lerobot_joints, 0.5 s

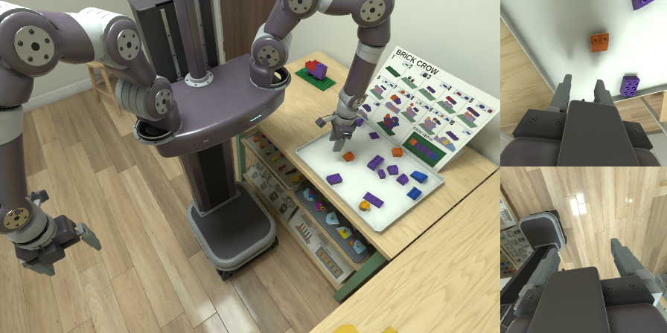R joints 60 11 40 95 0 34 -60, 238 -499 236, 0 0 -100, 0 -100 0, 94. L joints 43 25 56 101 33 -1 -16, 245 366 78, -1 1 -100, 87 -50 -1, 43. Torso joints 794. Base. Camera 654 -273 866, -51 32 -80, 55 83 -2
{"right_j1.pos": 60.1, "right_j2.pos": 11.4, "right_j3.pos": 40.0, "right_j4.pos": 94.5, "right_j5.pos": -0.1, "right_j6.pos": 34.0, "right_j7.pos": -60.0, "right_grip.pos": 100, "left_j1.pos": 43.3, "left_j2.pos": 25.1, "left_j3.pos": 55.6, "left_j4.pos": 100.8, "left_j5.pos": 32.9, "left_j6.pos": -1.3, "left_j7.pos": -16.3, "left_grip.pos": 46, "t1.pos": 794.0, "forward.pos": 0.0, "left.pos": 0.0, "turn_left.pos": 0.0}

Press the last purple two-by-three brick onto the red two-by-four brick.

{"right_j1.pos": 60.2, "right_j2.pos": 11.5, "right_j3.pos": 40.0, "right_j4.pos": 94.5, "right_j5.pos": 0.0, "right_j6.pos": 34.1, "right_j7.pos": -60.1, "right_grip.pos": 100, "left_j1.pos": 22.7, "left_j2.pos": 38.6, "left_j3.pos": 41.2, "left_j4.pos": 100.5, "left_j5.pos": 48.0, "left_j6.pos": -0.2, "left_j7.pos": 0.0, "left_grip.pos": 46, "t1.pos": 794.0, "forward.pos": 0.0, "left.pos": 0.0, "turn_left.pos": 0.0}
